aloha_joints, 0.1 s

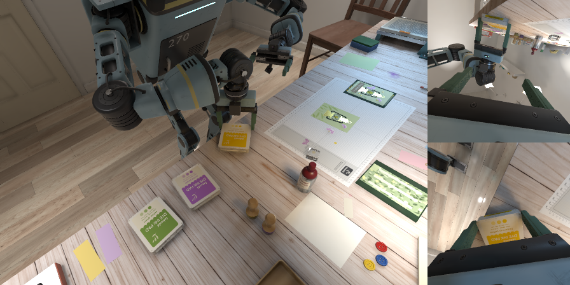R joints 105 31 -78 107 75 -97 123, 485 -116 774, 1 -1 -100, 77 64 0, 93. L joints 71 56 -63 130 -150 3 -153, 451 55 885, 42 -91 0, 91 42 1, 110. Torso joints 310. Camera 868 -485 1285, -55 39 -74, 65 75 -9
[1.235, 0.985, -1.101, 2.273, -2.615, 0.050, -2.674, 1.00, 1.830, 0.540, -1.361, 1.860, 1.308, -1.695, 2.151, 0.85, 0.310]

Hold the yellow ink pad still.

[1.234, 0.985, -1.101, 2.274, -2.615, 0.050, -2.674, 1.00, 1.838, 0.540, -1.354, 1.864, 1.317, -1.704, 2.154, 0.75, 0.310]
